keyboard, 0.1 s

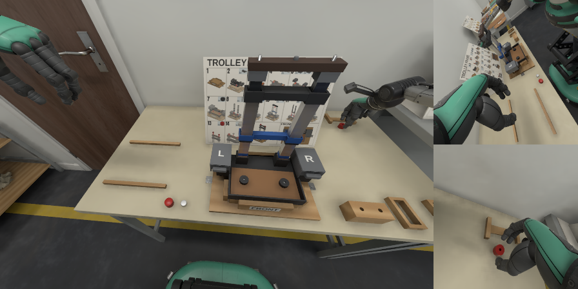R 532 399 473, 0 100 0, 46 0 89, 38, tips 15 20 124, 24 73 125, 6 74 125, -10 40 66, -21 39 60. L -307 134 245, 0 100 0, -100 0 -8, 38, tips 15 -20 125, 24 -73 125, 7 -74 126, -10 -40 66, -21 -39 60. Base. Head 5 35. Camera 1195, -2 75 67, 100 2 0

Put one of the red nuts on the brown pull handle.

R> d1 f4 w1
